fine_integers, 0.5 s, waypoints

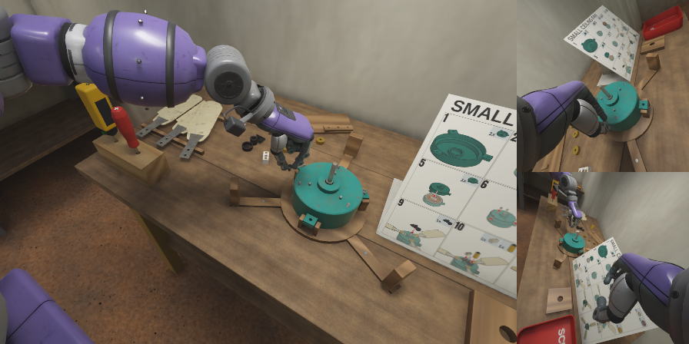R 463 -332 322, 0 0 -100, 61 79 0, 16, tips 17 25 106, 17 69 108, 6 44 74, -10 40 66. L 502 180 127, 3 -3 -100, -64 76 -4, 0, tips 15 -36 125, 16 -57 126, 7 -44 68, -10 -41 60. Base. Head 32 47. Camera 161 43 490, 58 36 -73, 53 -85 0
46257,-33172,32156,10116,29716,54,1578,1671,2532,10616,1728,6871,10795,632,4350,7405,-987,4047,6601,50194,18000,12665,-10712,29367,-645,0,1479,-3586,12462,1586,-5710,12565,670,-4435,6796,-1000,-4109,6004,0,0,0,5636,8194

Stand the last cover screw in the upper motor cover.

46277,-33180,32165,10118,29714,47,1606,1664,2529,10608,1732,6861,10789,634,4309,7360,-985,4047,6611,46419,15417,11946,-4859,30963,-491,0,1541,-4190,12289,1712,-5103,12422,666,-4430,6711,-1003,-4106,6013,18,12,-1,5634,8194
